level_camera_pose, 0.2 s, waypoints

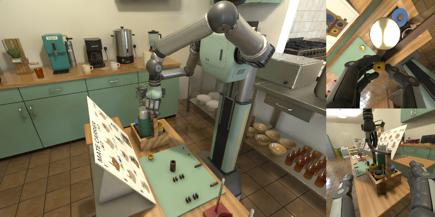R -73 493 1082, -7 3 -100, -100 1 7, 126, tips 0 -75 145, 23 74 147, 0 74 147, -23 74 147. L -39 447 785, 0 100 -1, 36 0 93, 23, tips 0 18 144, 23 -9 144, 0 -23 147, -23 -10 144. Base. Camera 682, 0 48 88, 100 0 0
R482623521493503400400501507126t500500500i500500500m500500500r500500500 L490612446500600499536500593023t500500500i500500500m500500500r500500500 B500500500

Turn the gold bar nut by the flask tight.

R481623521493504400400501507126 L489612446501600499552500585009t500493497m500513497 B501499500
